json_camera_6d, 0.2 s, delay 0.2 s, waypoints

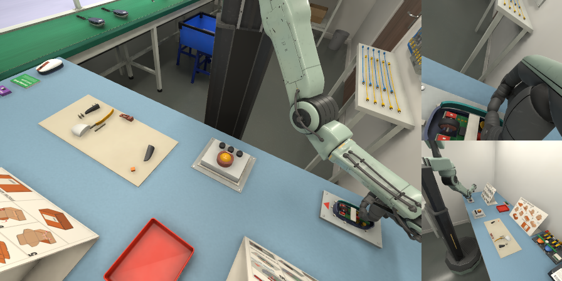R 503 231 654, -11 59 80, 66 -55 51, 0, tips 22 47 129, 25 63 131, 8 53 78, -14 51 69. Base. Camera 621, 11 -64 -76
{"arm": {"position": [0.503, 0.231, 0.654], "rotation": [-0.742, -0.584, 0.330, 0.661, -0.553, 0.507], "gripper": 0.000, "thumb": [0.022, 0.047, 0.129], "index": [0.025, 0.063, 0.131], "middle": [0.008, 0.053, 0.078], "ring": [-0.014, 0.051, 0.069]}, "base": [0.000, 0.000, 0.000]}

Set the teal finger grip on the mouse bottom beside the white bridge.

{"arm": {"position": [0.502, 0.235, 0.656], "rotation": [-0.742, -0.583, 0.331, 0.661, -0.553, 0.508], "gripper": 0.000, "thumb": [0.023, 0.050, 0.127], "index": [0.026, 0.060, 0.129], "middle": [0.008, 0.053, 0.078], "ring": [-0.014, 0.051, 0.069]}, "base": [0.000, 0.000, -0.001]}
